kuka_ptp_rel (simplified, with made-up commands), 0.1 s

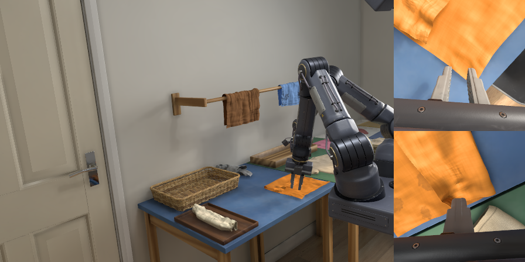R joints -40 62 -52 98 40 38 -93, 500 -159 55, 7 0 -100, 92 -38 6, 0. L joints -43 49 -21 122 -33 13 -2, 384 51 50, 19 0 -98, -87 -47 -17, 22. Torso joints 523. Base. Camera -456 1273 631, 76 -62 -20, -64 -76 -9

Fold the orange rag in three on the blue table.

R: PTP_REL {A1 0.90, A2 0.39, A3 0.68, A4 -1.36, A5 -1.32, A6 1.13, A7 -1.64}
R: GRIP(0.1)
L: PTP_REL {A1 2.86, A2 -0.45, A3 2.77, A4 -0.74, A5 -0.67, A6 2.38, A7 -3.55}
